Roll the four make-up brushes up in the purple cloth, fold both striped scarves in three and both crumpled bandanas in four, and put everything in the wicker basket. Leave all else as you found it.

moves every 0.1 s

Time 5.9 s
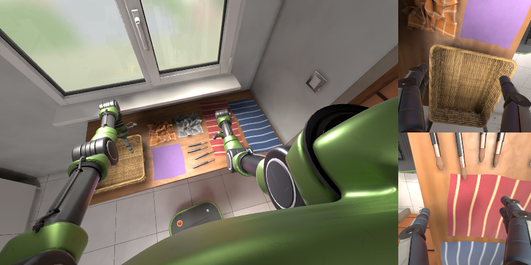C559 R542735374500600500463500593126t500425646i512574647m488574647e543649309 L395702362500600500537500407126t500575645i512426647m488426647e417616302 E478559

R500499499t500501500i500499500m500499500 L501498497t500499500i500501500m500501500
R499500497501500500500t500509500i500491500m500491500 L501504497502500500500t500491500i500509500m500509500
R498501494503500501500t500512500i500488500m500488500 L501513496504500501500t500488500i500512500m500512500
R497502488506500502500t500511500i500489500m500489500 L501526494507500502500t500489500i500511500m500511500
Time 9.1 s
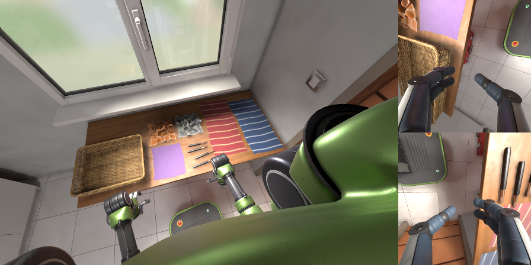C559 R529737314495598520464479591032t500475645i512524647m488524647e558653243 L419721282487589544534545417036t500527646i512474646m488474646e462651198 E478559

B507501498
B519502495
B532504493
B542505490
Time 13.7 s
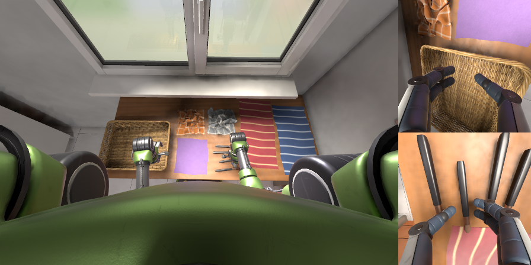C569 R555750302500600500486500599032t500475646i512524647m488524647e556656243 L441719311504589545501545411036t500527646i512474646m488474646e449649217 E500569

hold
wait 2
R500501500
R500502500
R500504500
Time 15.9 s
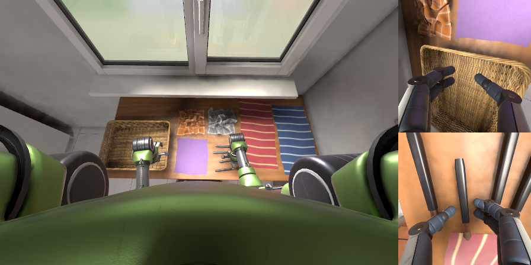C568 R555755303500600500486500599032t500475645i512524647m488524647e555656246 L441720311504589545501545411036t500527646i512474646m488474646e449649217 E500569

hold
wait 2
R500500500t500507500i500492500m500492500
Rt500512500i500488500m500488500
Rt500509500i500491500m500491500
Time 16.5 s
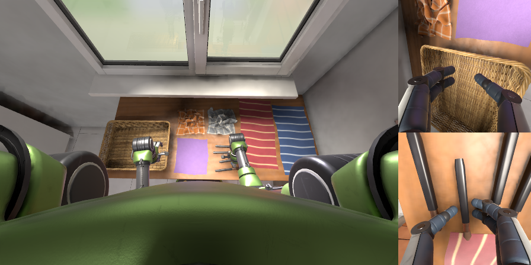C568 R555755303500600500486500599026t500478646i512521647m488521647e555656246 L441719311504589545501545411036t500527646i512474646m488474646e449649217 E500569

Rt500504499i500497499m500497499
Rt500507497i500494498m500494498
Rt500509496i500493497m500493497
R500499500t500508497
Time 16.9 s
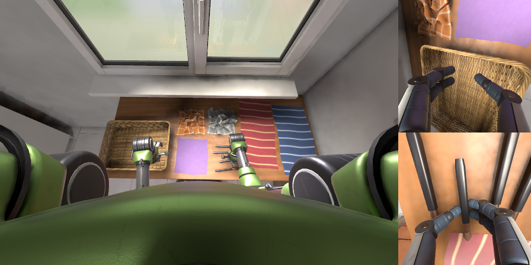C568 R555756303500600500486500599011t500486644i512514646m488514646e555656246 L441719311504589545501545411036t500527646i512474646m488474646e449649217 E500569

Ri500494498m500494498
hold
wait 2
R500490499500501500500
R498482499
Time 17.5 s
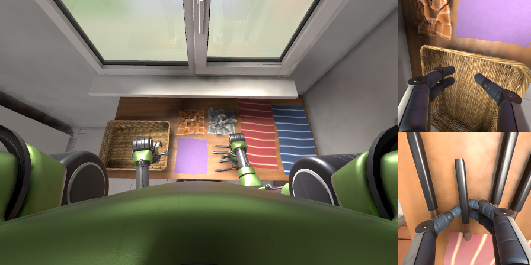C568 R555755303500600500486500599011t500486644i512514646m488514646e555656246 L441719311504589545501545411036t500527646i512474646m488474646e449649217 E500569

R492478500501502500500
R482481500502502500500
R464485502503503500500
R448490504504504500500
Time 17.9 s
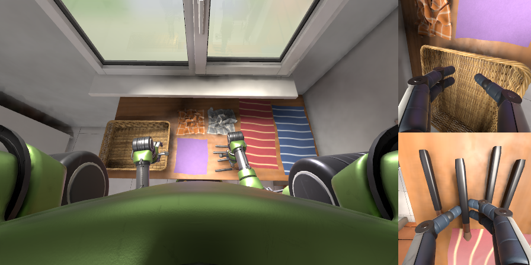C568 R549748303500600502489498599011t500486644i512514646m488514646e556656242 L441719311504589545501545411036t500527646i512474646m488474646e449649217 E500569

R440494504503504501500
R438497504502504501500
R439499504501504501500
R441500504500503501500
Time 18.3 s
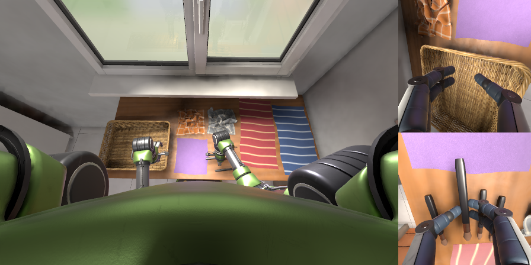C568 R531747305501600505493495600011t500486644i512514646m488514646e558656247 L441719311504589545501545411036t500527646i512474646m488474646e449649217 E500569

R441501504499503501500
R442501504499503502500
R442501505499503502500
R443502505499503501500
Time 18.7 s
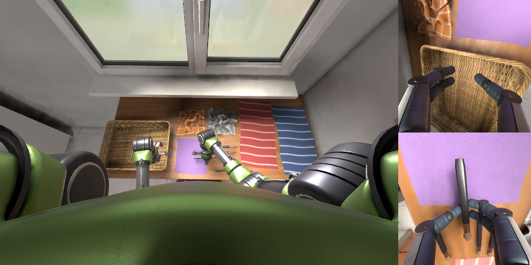C569 R509747307501600505497496600011t500486644i512514646m488514646e553656257 L441719311504589545501545411036t500527646i512474646m488474646e449649217 E500569

R446504504498503501500
R450506503497502501500
R460508503497501501500
R470508502497500501500
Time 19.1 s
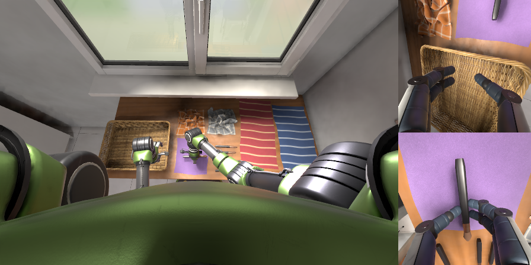C569 R492749308501600502499498600011t500486644i512514646m488514646e543654267 L441720311504589545501545411036t500527646i512474646m488474646e450649217 E500569

R484506501
hold
R498500499
hold
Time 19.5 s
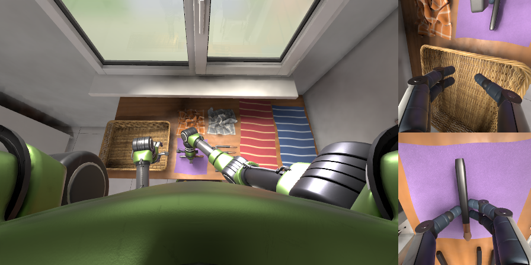C569 R488751308500600500499500600011t500486644i512514646m488514646e539653271 L441720311505589545501545411036t500527646i512474646m488474646e450649217 E500569

hold
hold
R501501499
R502503499
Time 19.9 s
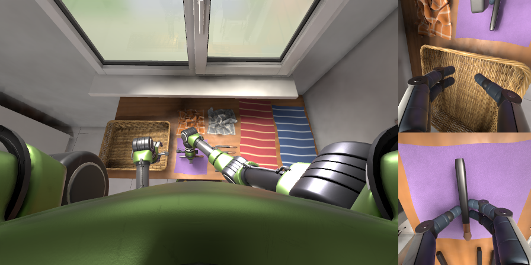C569 R487751308500600500499500600011t500486644i512514646m488514646e539653271 L441720311505589545501545411036t500527646i512474646m488474646e450649217 E500569

R502505498
R502506497
R502507497
R502508497
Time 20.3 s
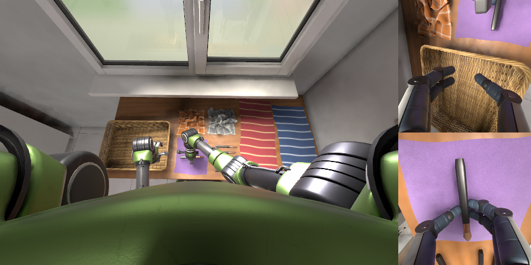C569 R488753308500600500499500600011t500486644i512514646m488514646e538653271 L441720311504589545501545411036t500527646i512474646m488474646e450649217 E500569

R501506497
R501505498
Rt500506498
hold
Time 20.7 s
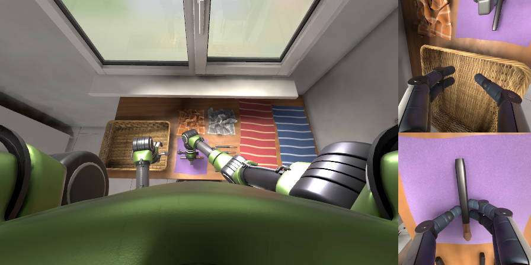C569 R488755307500600500499500600011t500486644i512514646m488514646e538653272 L441720311504589545501545411036t500527646i512474646m488474646e450649217 E500569

hold
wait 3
R501499498
hold
hold
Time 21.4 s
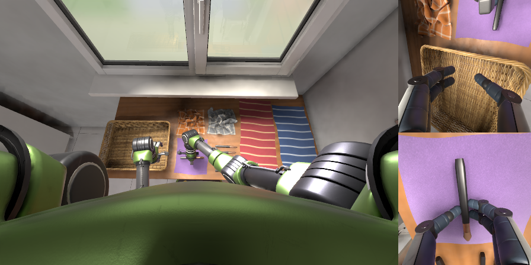C569 R488755307500600500499500600011t500486644i512514646m488514646e538653271 L441720311505589545501545411036t500527646i512474646m488474646e450649217 E500569

hold
Rt500505499i500495499m500495499
Rt500502500i500498500m500498500
Rt500499500i500501500m500501500
Rt500498500i500502500m500502500
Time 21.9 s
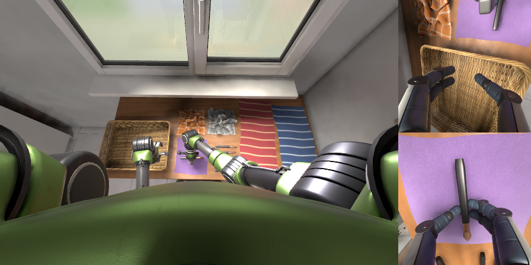C569 R488755307500600500499500600013t500485645i512514647m488514647e538653271 L441720311504589545501545411036t500527646i512474646m488474646e450649217 E500569

Rt500497499i500504499m500504499
Rt500496500i500505500m500505500
Rt500494500i500507500m500507500
hold
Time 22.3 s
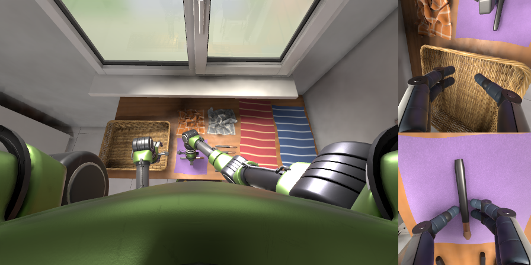C569 R488755307500600500499500600022t500480645i512519646m488519646e538653271 L441720311504589545501545411036t500527646i512474646m488474646e450649217 E500569

Rt500496500
hold
hold
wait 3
R501490499
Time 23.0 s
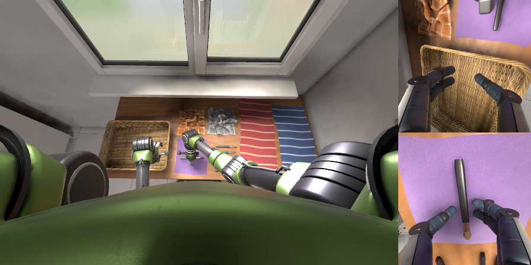C569 R488755307500600500499500600029t500476645i512523646m488523646e538653271 L441720311504589545501545411036t500527646i512474646m488474646e450649217 E500569

R502482499
R506479498501500500500
R514481496502499500500
R530486491503499500500
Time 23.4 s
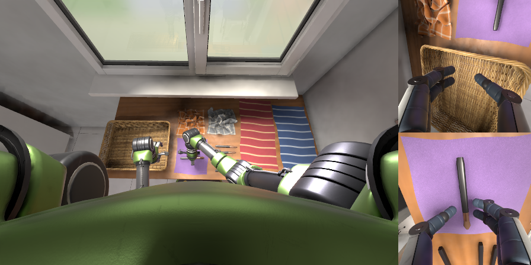C569 R491748306500600502498498600029t500476645i512523646m488523646e542654267 L441720311505589545501545411036t500527646i512474646m488474646e450649217 E500569

R545490486503498500500
R556494482503498500500
R560497481503497499500
R559499481
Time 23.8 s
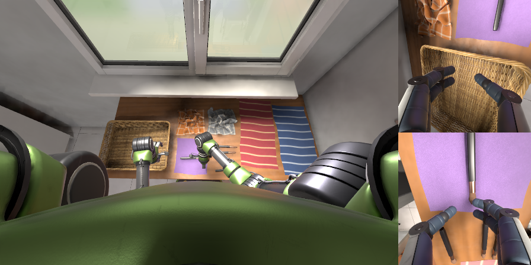C568 R509746301500600505496495600029t500476645i512523646m488523646e555656254 L441719311505589545501545411036t500527646i512474646m488474646e449649217 E500569

R555500481501498499500
R553501480500498500500
R552501479499497499500
R552502479
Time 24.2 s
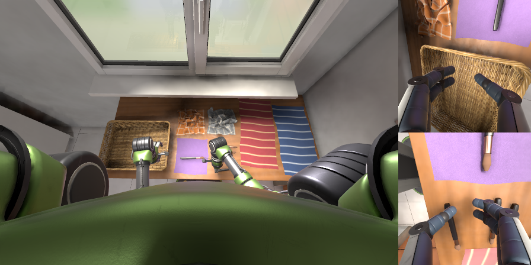C568 R528746294499600504493496600029t500476645i512523646m488523646e562655241 L441719311505589545501545411036t500527646i512474646m488474646e449649217 E500569

R550503480499498499500
R547504481499498499500
R543506483498498499500
R534508487498498499500
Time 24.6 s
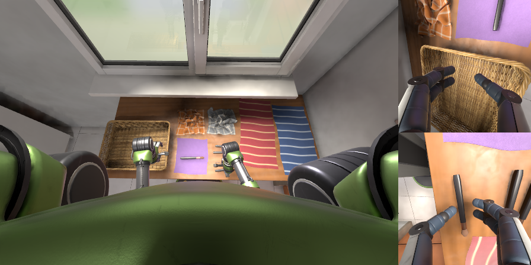C568 R543748288499600502491497600029t500476645i512523646m488523646e561653231 L441719311504589545501545411036t500527646i512474646m488474646e449649217 E500569

R524511490497499499500
R513508495
R506505498
hold
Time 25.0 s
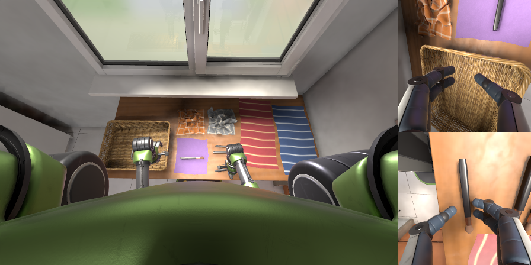C568 R548751286500600500490500600029t500476645i512523646m488523646e559653229 L441719311504589545501545411036t500527646i512474646m488474646e449649217 E500569

hold
hold
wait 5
R500501501
R500503501
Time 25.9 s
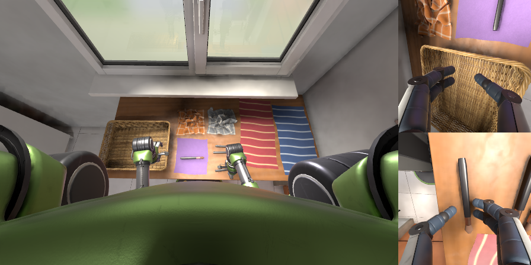C568 R548751286500600500490500600029t500476645i512523646m488523646e559653229 L441719311504589545501545411036t500527646i512474646m488474646e449649217 E500569

R500505501
R500507501
R500508501500499500500
R500508501
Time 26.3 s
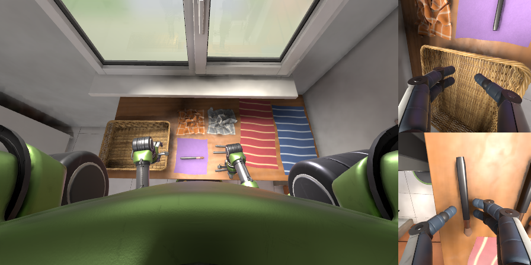C568 R548753287500600500490500599029t500476645i512523646m488523646e559654231 L441719311504589545501545411036t500527646i512474646m488474646e449649217 E500569

R500506501
R500505501
hold
hold
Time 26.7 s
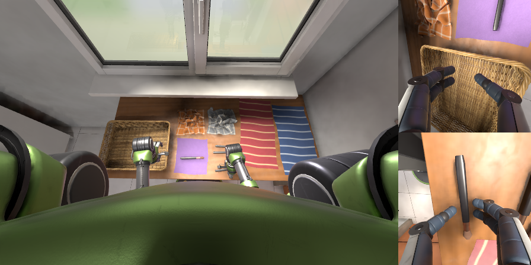C568 R548755287500600500489500599029t500476645i512523646m488523646e559654232 L441719311504589545501545411036t500527646i512474646m488474646e449649217 E500569

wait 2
Rt500507500i500492500m500492500
Rt500511500i500489500m500489500
Rt500508500i500493500m500493500
Rt500503499i500497499m500497499
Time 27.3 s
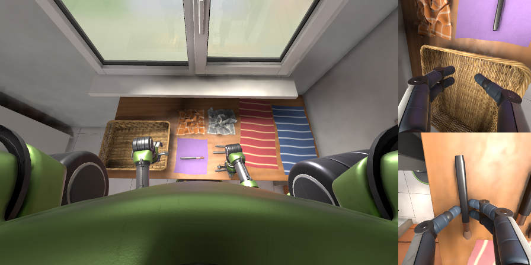C568 R548755287500600500489500599015t500484645i512515647m488515647e559654232 L441719311504589545501545411036t500527646i512474646m488474646e449649217 E500569

Rt500505498i500495498m500496498
Rt500507497i500494498m500494498
hold
hold
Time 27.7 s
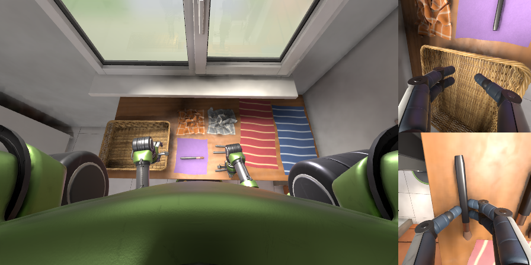C568 R548755287500600500489500599011t500486644i512514646m488514646e559654232 L441719311504589545501545411036t500527646i512474646m488474646e449649217 E500569

hold
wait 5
R500491500
R498483500
R492479501501501500500
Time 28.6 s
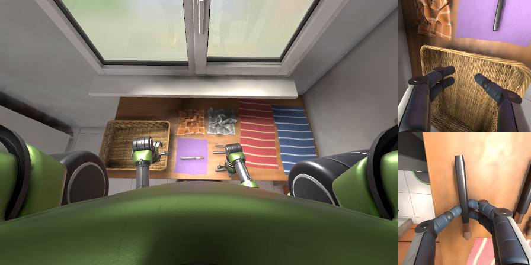C568 R548753287500600500489500599011t500486644i512514646m488514646e559654231 L441719311504589545501545411036t500527646i512474646m488474646e449649217 E500569

R484481503502501500500
R469486508502501500500
R455490513503502500500
R445493516503502501500
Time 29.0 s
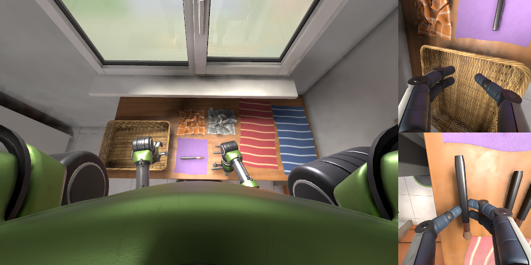C568 R541748289501600502490498600011t500486644i512514646m488513646e562654233 L441719311504589545501545411036t500527646i512474646m488474646e449649217 E500569

R443496516502502501500
R443498515501503501500
R445499515500503501500
R446500515500503501500
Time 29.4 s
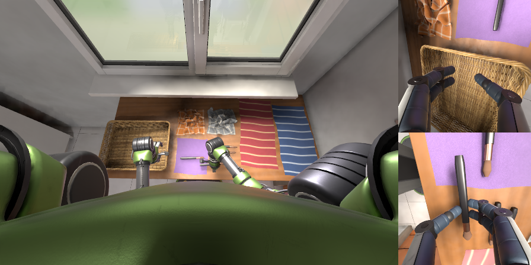C568 R520746295501600505494495600011t500486644i512514646m488513646e561656243 L441719311504589545501545411036t500527646i512474646m488474646e449649217 E500569

R447500515499503501500
R448501514499503501500
R448501512499503501500
R450502510498503501500
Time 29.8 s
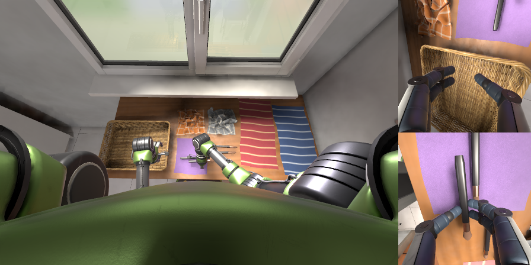C568 R502747300501600504497496600011t500486644i512514646m488513646e553656256 L441719311504589545501545411036t500527646i512474646m488474646e449649217 E500569

R454503508497502501500
R463505506497501501500
R472505503497501501500
R484504501
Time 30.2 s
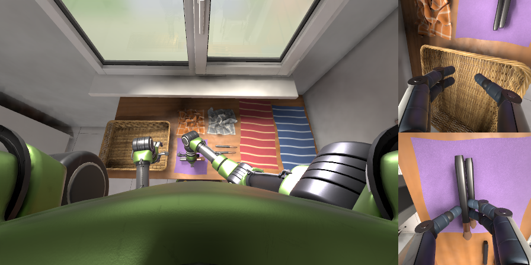C569 R489748303501600501499499600011t500486644i512514646m488513646e543655265 L441720311504589545501545411036t500527646i512474646m488474646e450649217 E500569

R493501500499500501500
hold
hold
hold
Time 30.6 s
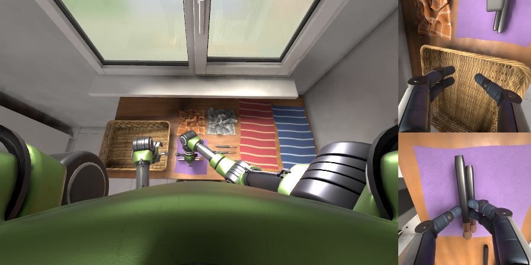C569 R487749303500600500499500600011t500486644i512514646m488513646e542654266 L441720311504589545501545411036t500527646i512474646m488474646e450649217 E500569

R501501499
R501502499
R501504499500501500500
R501505500
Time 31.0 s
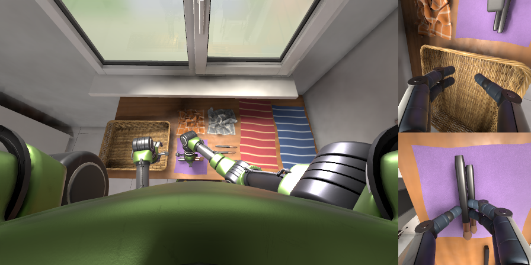C569 R487750303500600500500500600011t500486644i512514646m488513646e541654267 L441720311505589545501545411036t500527646i512474646m488474646e450649217 E500569

R501505499
hold
R500502499
hold
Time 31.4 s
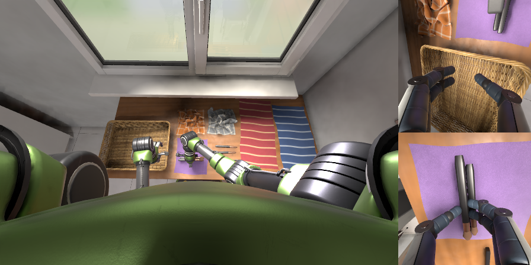C569 R487751303500600500500500600011t500486644i512514646m488513646e541654267 L441720311504589545501545411036t500527646i512474646m488474646e450649217 E500569

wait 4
R501499499
hold
hold
R501500499
hold
hold
Rt500503499i500497499m500497499
Rt500501500i500499500m500499500
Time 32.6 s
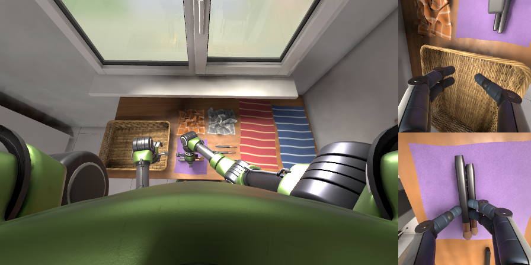C569 R487751302500600500500500600011t500486644i512514646m488514646e541654267 L441720311504589545501545411036t500527646i512474646m488474646e450649217 E500569

Rt500498500i500502500m500502500
Rt500497500i500503500m500503500
Rt500496500i500504500m500504500
Ri500505500m500505500
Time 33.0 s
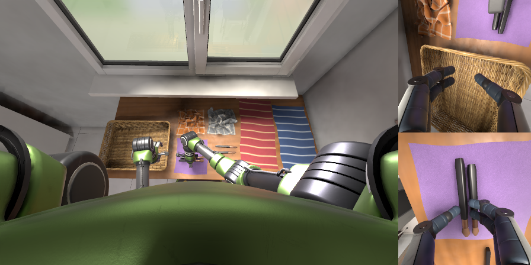C569 R487751302500600500500500600017t500483645i512516646m488516646e541654267 L441720311504589545501545411036t500527646i512474646m488474646e450649217 E500569

Rt500497500
Rt500497500i500503500m500503500
hold
R501499499t500498501
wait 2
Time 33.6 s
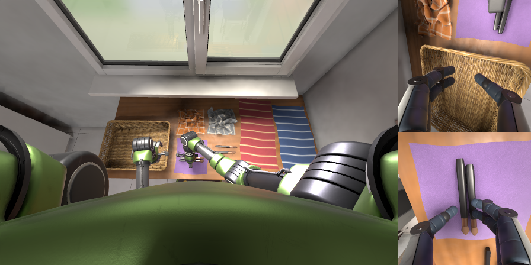C569 R487751302500600500500500600026t500478645i512521646m488521646e541654267 L441720311504589545501545411036t500527646i512474646m488474646e450649217 E500569

hold
R502493501500501500500t500491500i500509500m500509500
R505487503t500483500i500517500m500518500
R513486506t500476500i500524500m500524500
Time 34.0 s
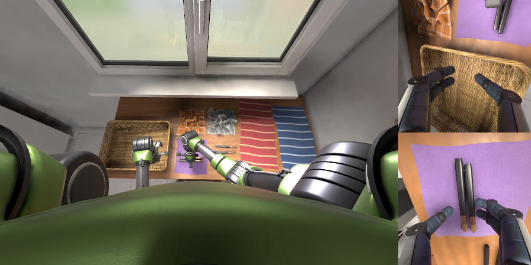C569 R488749303500600500501500600041t500470646i512528647m488528646e542655266 L441720311505589545501545411036t500527646i512474646m488474646e450649217 E500569

R522489509i500519500m500519500
R534492513
R542494516
R550496517
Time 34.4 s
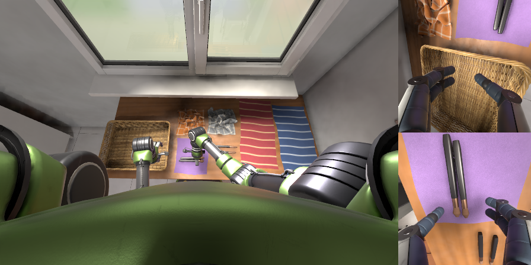C569 R499746308500600500501500600077t500453646i512546647m488546647e547655263 L441720311505589545501545411036t500527646i512474646m488474646e450649217 E500569

R553497517
R553499516
R552499516
R551500515
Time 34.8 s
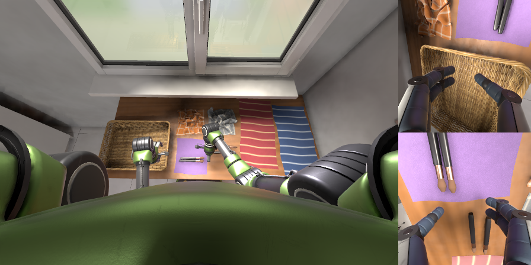C569 R515745313499600500501500600077t500452646i512546647m488547646e551656260 L441720311505589545501545411036t500527646i512474646m488474646e449649217 E500569

R550501516501501499500
R549502515
R549503514
R546505513
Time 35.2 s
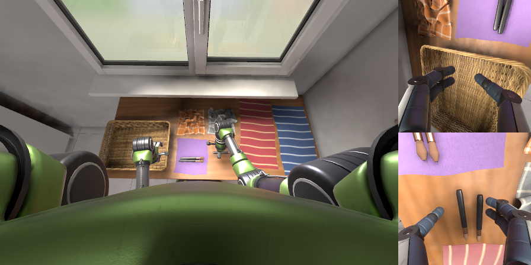C569 R534746319499600500502500600077t500452646i512547647m488547646e553656259 L441720311505589545501545411036t500527646i512474646m488474646e449649217 E500569

R541506512
R532509509
R523510506
R513508503500500499500
